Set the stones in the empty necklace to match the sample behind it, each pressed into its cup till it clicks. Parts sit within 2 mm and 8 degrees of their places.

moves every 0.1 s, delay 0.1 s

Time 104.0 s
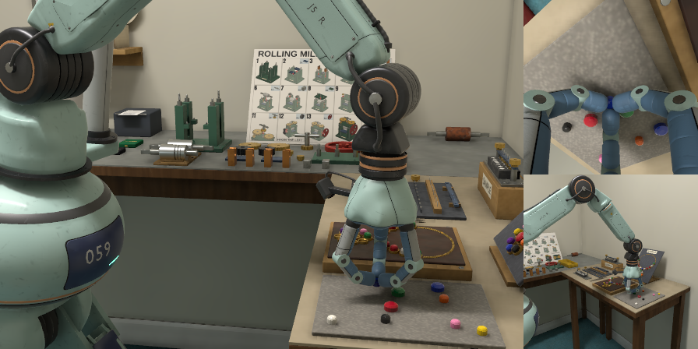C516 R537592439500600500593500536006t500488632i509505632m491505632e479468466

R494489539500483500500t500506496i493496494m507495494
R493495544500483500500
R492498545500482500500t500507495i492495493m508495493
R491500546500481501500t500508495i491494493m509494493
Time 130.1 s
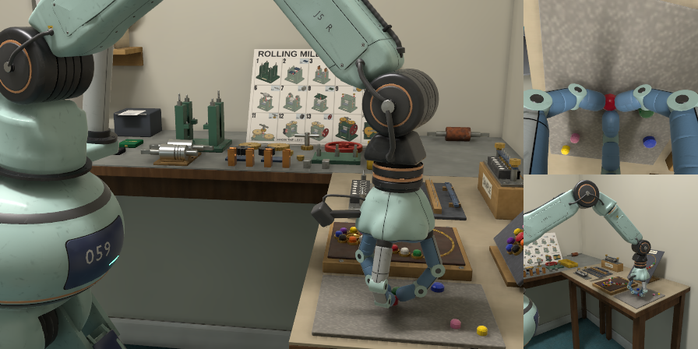C516 R540593428500600500547500588011t500485633i511507633m489507633e481474459

R497484528i493495495m507495495
R497489537500501500500
R497495543t500507495i492494493m508494493
R497499545501501501500
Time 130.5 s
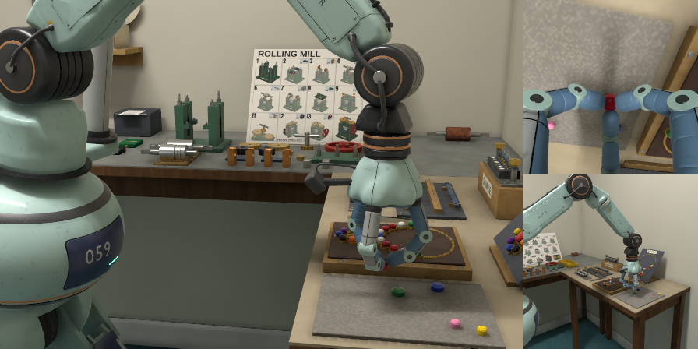C516 R538588443501600499548500588011t500485633i511507633m488507633e479466468

R496500546501502501500t500508494i490493492m510493492
R496500546
R496500546500501500500t500510493i489493491m511493491
R496500545500501500500
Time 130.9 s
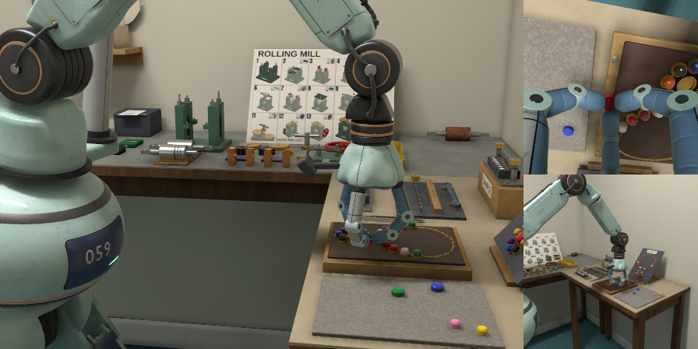C516 R536588463500600500550500587011t500485633i511507633m488507633e478462477

R496502541i488492490m512492490
R497503534501501500500t500511492i487491489
R498505524t500512492m513491489
R499507514t500512491i486490488m514491488
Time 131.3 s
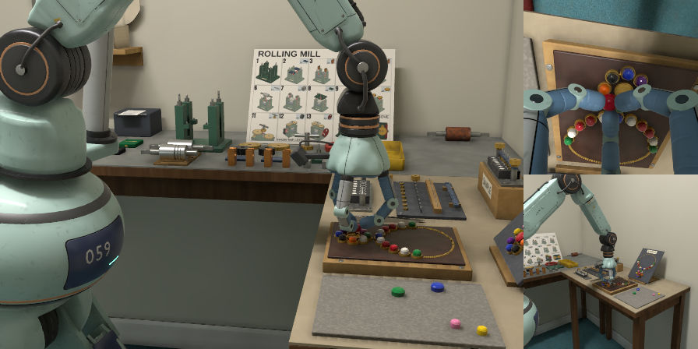C516 R535589478500600500551500586011t500485633i511507633m488507633e478460484

R500505507
Rt500513490i485490487m515490487
hold
Rt500514490i484489486m516489486
R500501500t500515489i483488485m517489485
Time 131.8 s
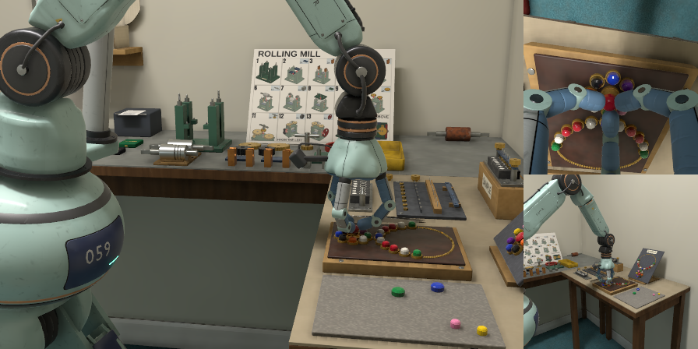C516 R535591480500600500551500586011t500485633i511507633m488507633e479461484

R500503500
R500506500
R500506500
R500504500
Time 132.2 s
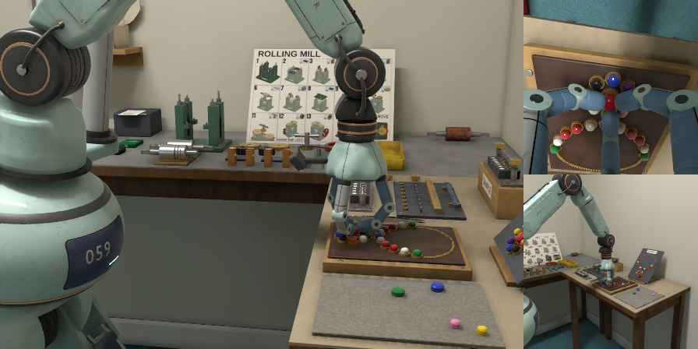C516 R535593480500600500551500586011t500485633i511507633m488506633e480462484

R500502500
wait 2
Rt500508494i491493493m509493493
Rt500500499i499500500m501500500
Rt500498500i502501500m498501500
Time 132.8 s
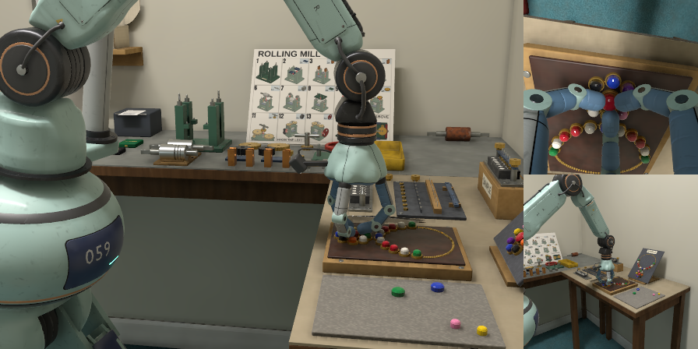C516 R535593480500600500551500586011t500485633i511506633m489506633e480462484

Rt500497500
Rt500498500
hold
Rt500499501i503502501m497502501
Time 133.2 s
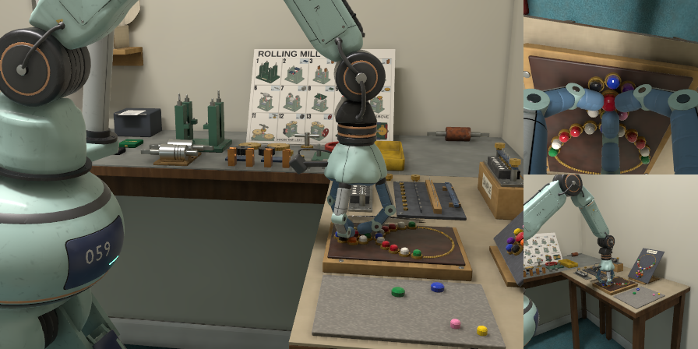C516 R535593480500600500551500586013t500483632i512507632m488507632e480462484

R500500500
R500498500i503502502m497502502
R500496500t500499501i503502502m497502502
R500496500
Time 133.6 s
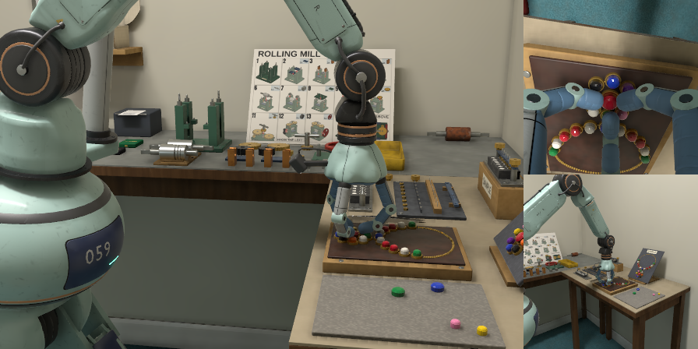C516 R535592480500600500551500586017t500483633i514508633m486508633e479462484

Ri501500500m499500500
Rt500501499i499499499m501499499
hold
hold
R500499499t500505500i495497500m505498500
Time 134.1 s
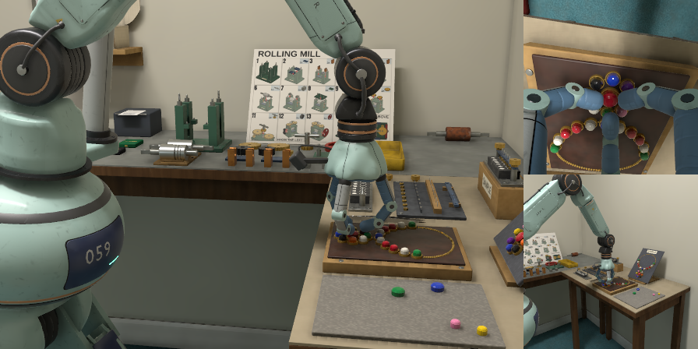C516 R535592480500600500551500586017t500483632i514508633m485508633e479461484

hold
Rt500504500i495497500m504498500
Rt500504500i495497500m504497500
Rt500504500i495497500m504497500
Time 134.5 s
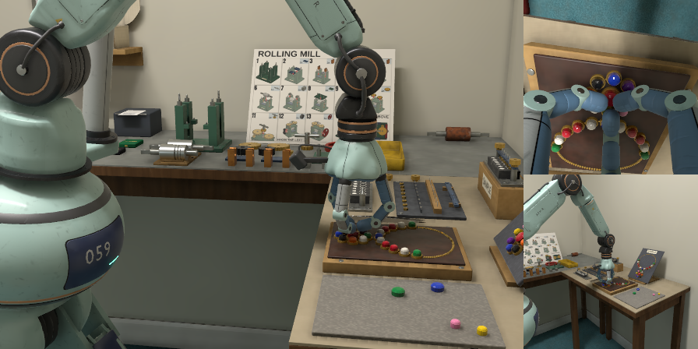C516 R535591480500600500551500586006t500489633i509505633m490506633e479461484

R500501500t500505500i495497500m505497500
R500502500t500505500m505497499
R500504500t500502499i497498498m503499498
R500507500t500503498i495497497m505498497
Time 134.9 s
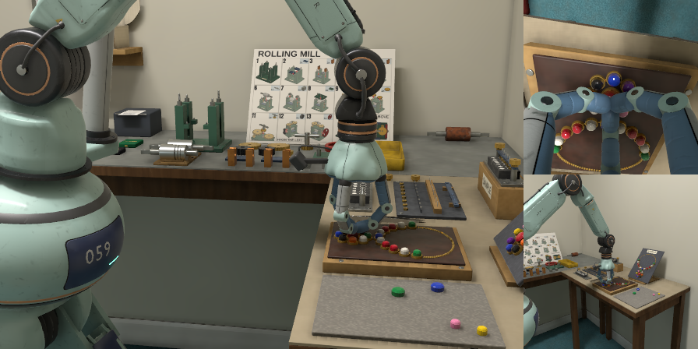C516 R535592480500600500551500586000t500492633i506503634m493504634e479462484

R500510500i494497497
R500513499
R500514499t500508495i488494492m511494492
R500515499t500513492i482490486m518490486
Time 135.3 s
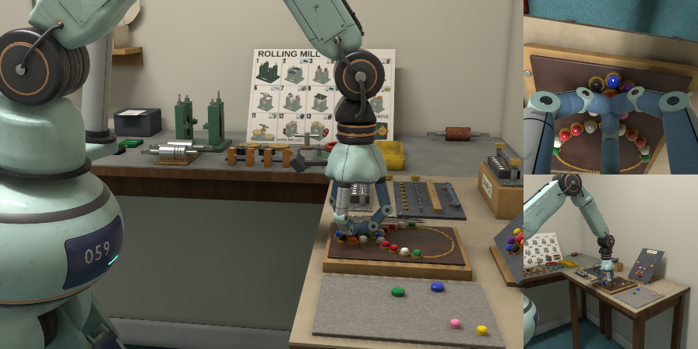C516 R535593480501600500551500586000t500493631i507503632m493503632e480462484

R500513499t500514490i479489483m520489483
R499507499
R499502499
R500501499
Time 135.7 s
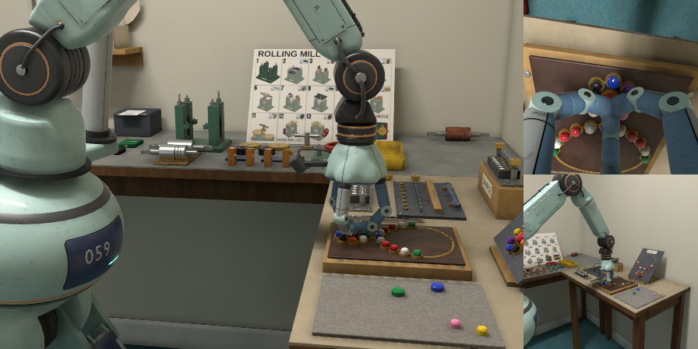C516 R535593480500600500551500586000t500494631i506503632m495503632e480462484

hold
hold
R500495499t500510492i483490485m515491486
R499488499t500498497i497498494m503499494
R495481500t500484501i513508500m487508500
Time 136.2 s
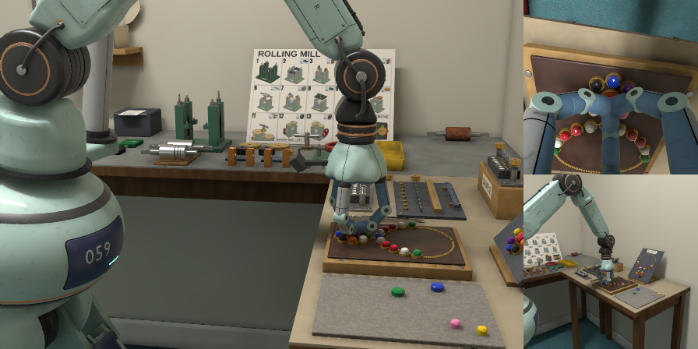C516 R535591480500600500551500586000t500494631i505503632m494503632e478460484

R490477502t500480503i519511501m482511501
R484473503t500482504
R479471504t500491501
R474469505
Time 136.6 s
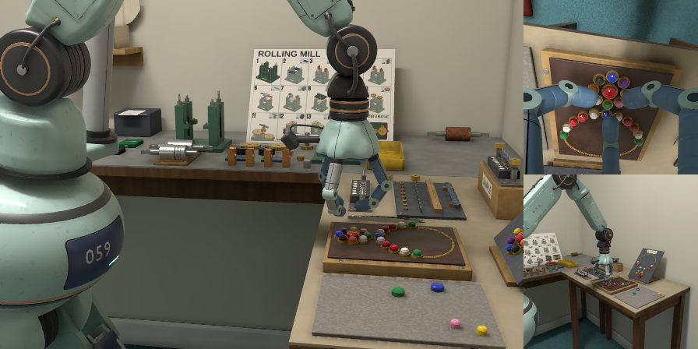C516 R529580481500600500551500586035t500473634i522512632m478513632e469452485

R470467505t500500499i501501500m498501500
R470470505
R472475505
R478481504
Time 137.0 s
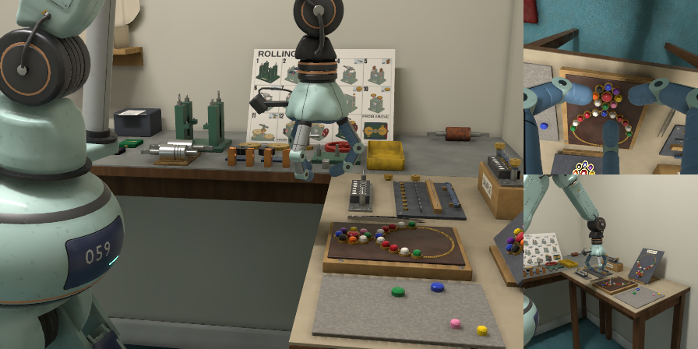C516 R517567483501600500551500586040t500472633i524514633m476514632e453441487

R485487503
R493493502
R498498500
hold
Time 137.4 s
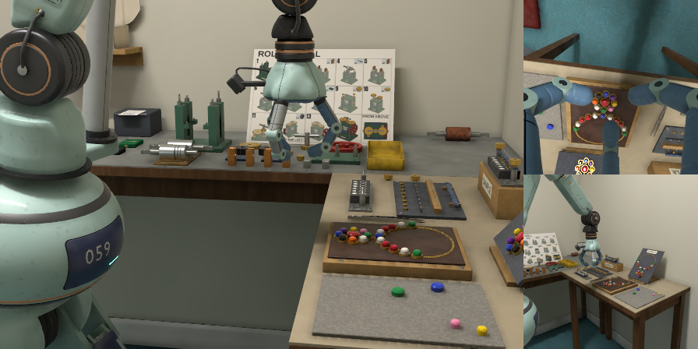C516 R511562484500600500551500586040t500472633i524514633m476514632e447439487

R500500500500501500500
hold
hold
hold
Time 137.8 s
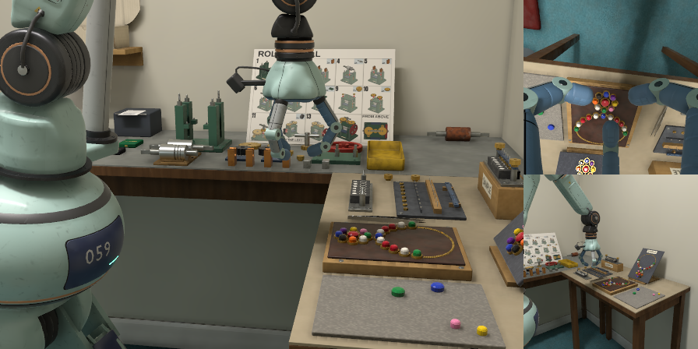C516 R511562484500600500552500585040t500472633i524514633m476514632e447439487

hold
hold
hold
hold
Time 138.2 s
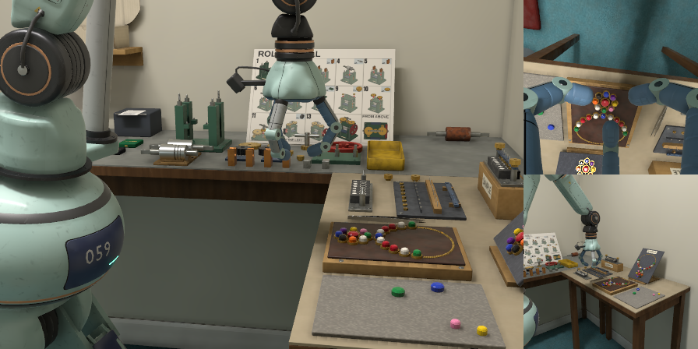C516 R511562484500600500552500585040t500472633i524514633m476514632e447439487

hold
hold
hold
hold
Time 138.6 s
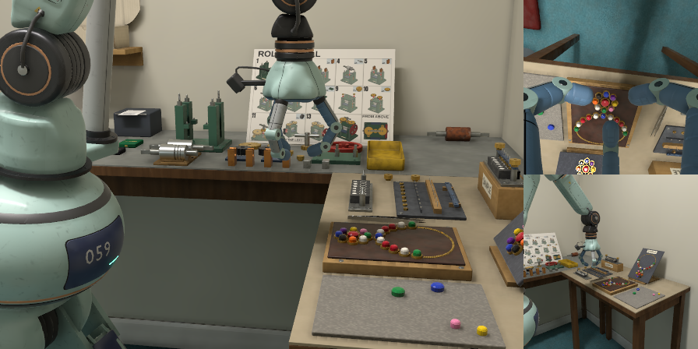C516 R511562484500600500552500585040t500472633i524514633m476514632e447439487

done
